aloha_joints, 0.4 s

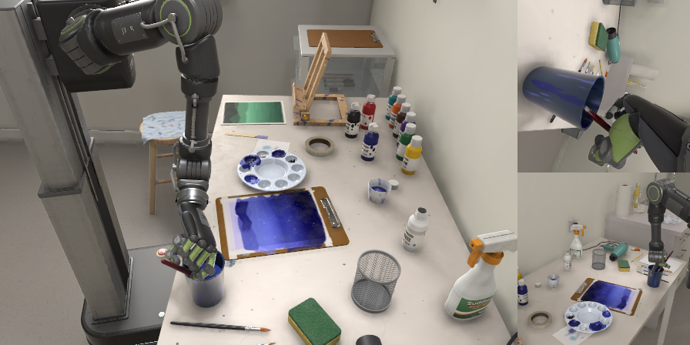R joints 119 27 -24 121 59 60 -58, 202 -493 877, -65 -53 -55, 63 -78 1, 23, tips 19 24 98, 20 76 98, 7 49 68, -12 47 59, -26 44 55. Torso joints 839. Camera 260 -998 1488, 14 78 -61, 98 -18 0
[2.080, 0.478, -0.414, 2.118, 1.028, 1.042, -1.012, 0.27, 0.019, 0.024, 0.098, 0.020, 0.076, 0.098, 0.007, 0.049, 0.068, -0.012, 0.047, 0.059, -0.026, 0.044, 0.055, 0.839]

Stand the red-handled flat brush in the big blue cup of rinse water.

[2.099, 0.466, -0.413, 2.129, 1.043, 1.044, -1.024, 0.27, 0.019, 0.024, 0.097, 0.019, 0.077, 0.098, 0.007, 0.049, 0.070, -0.012, 0.046, 0.064, -0.025, 0.044, 0.058, 0.839]
